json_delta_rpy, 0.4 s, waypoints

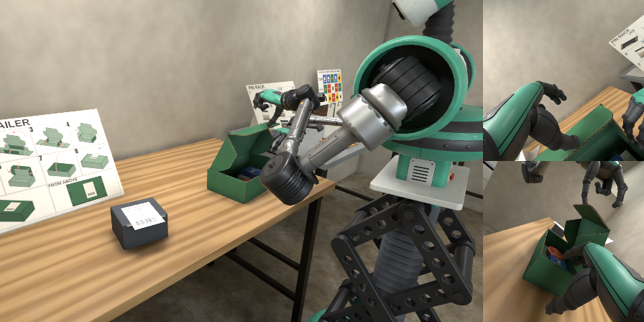R 497 -190 869, 4 51 -86, 6 86 51, 93, tips 15 -5 125, 21 99 126, 3 106 124, -13 98 122, -27 95 107. L 501 -58 1052, 57 -17 -80, -77 21 -60, 69, tips 15 -5 124, 24 -89 126, 7 -89 125, -10 -40 66, -21 -39 60. Base. Camera -82 905 1308, 53 -77 -36, -81 -59 6

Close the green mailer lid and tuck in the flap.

{"right": {"position": {"x": -1.1, "y": -12.0, "z": -6.1}, "rotation": {"roll": 2.3, "pitch": -0.2, "yaw": 0.0}, "grip": 1.00, "thumb": {"thumb_x": 0.1, "thumb_y": -3.1, "thumb_z": -0.3}, "index": {"index_x": 0.0, "index_y": 2.7, "index_z": -0.3}, "middle": {"middle_x": 0.6, "middle_y": 6.4, "middle_z": -0.6}, "ring": {"ring_x": 0.0, "ring_y": 3.9, "ring_z": 0.0}, "little": {"little_x": -1.2, "little_y": 7.2, "little_z": -3.7}}, "left": {"position": {"x": 1.0, "y": 0.3, "z": -1.6}, "rotation": {"roll": 0.1, "pitch": 0.0, "yaw": 0.0}, "grip": 0.76, "thumb": {"thumb_x": -0.7, "thumb_y": 3.9, "thumb_z": -0.3}, "index": {"index_x": 0.0, "index_y": -0.2, "index_z": 0.0}, "middle": {"middle_x": 0.0, "middle_y": -0.2, "middle_z": 0.0}, "ring": {"ring_x": -0.1, "ring_y": -0.1, "ring_z": -0.4}, "little": {"little_x": 0.1, "little_y": -0.5, "little_z": -0.4}}, "base": {"forward": 0.1, "left": 0.0, "turn_left": 0.0}}
